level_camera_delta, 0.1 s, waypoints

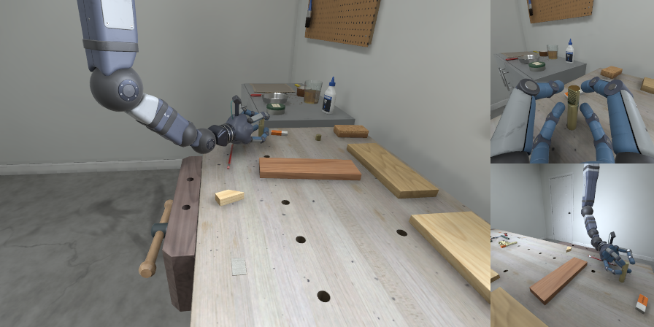R 57 296 853, 67 3 74, 53 67 -52, 42, tips 0 -29 146, 29 1 146, 0 30 146, -28 -1 146. Base. Camera 366, 1 47 88, 100 -2 0

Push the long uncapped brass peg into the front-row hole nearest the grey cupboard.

R500460500473500526495t500503500i498499501m499497501r503501501 B500500500
